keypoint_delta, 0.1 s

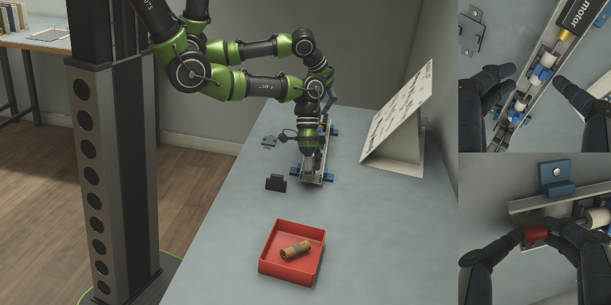R 272 628 1088, 26 95 18, 26 -24 94, 20, tips 0 -19 145, 12 18 146, -12 18 146. L 310 544 1332, 0 100 0, 99 0 13, 44, tips 0 31 145, 12 -30 147, -12 -30 147. Base. Camera 671, 2 47 88, 100 -5 0

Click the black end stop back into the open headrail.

R505499516503496515496503487t500514495i500485494m500486495 L500500500505500500496500499t500500500i500501500m500501500 B500500500
